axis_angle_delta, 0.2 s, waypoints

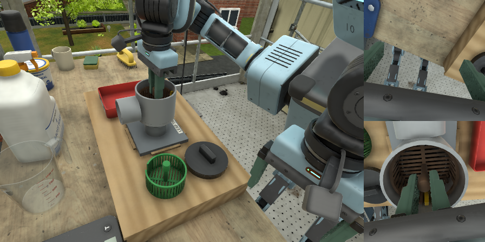R 406 -409 224, 1 0 -100, -9 -100 0, 17. L 432 -20 234, 0 0 -100, 0 -100 0, 110. Base. Camera 679 -16 530, -53 -55 -65, -76 64 8

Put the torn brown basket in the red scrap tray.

right position: 0.0 -0.1 6.9; rotation: 0.42 -0.48 -0.77 0.4; gripper: 0.0
left position: 0.0 0.0 0.0
base: 0.0 0.0 0.0
